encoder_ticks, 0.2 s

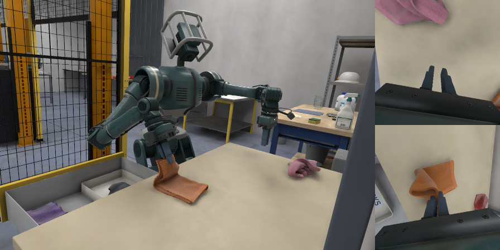R joints 1 44 14 130 -128 96 98, 412 -340 246, 52 12 -85, 82 20 53, 5. L joints 88 25 -83 82 -93 95 -111, 521 103 279, 0 0 -100, 21 -98 0, 18. Torso joints 378. Base. Camera 1024 -820 568, -72 65 -24, 66 75 8
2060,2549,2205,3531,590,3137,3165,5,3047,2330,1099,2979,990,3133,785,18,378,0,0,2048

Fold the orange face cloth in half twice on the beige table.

2183,2610,2085,3469,634,3194,3222,0,3047,2331,1099,2979,991,3133,784,18,378,0,0,2048
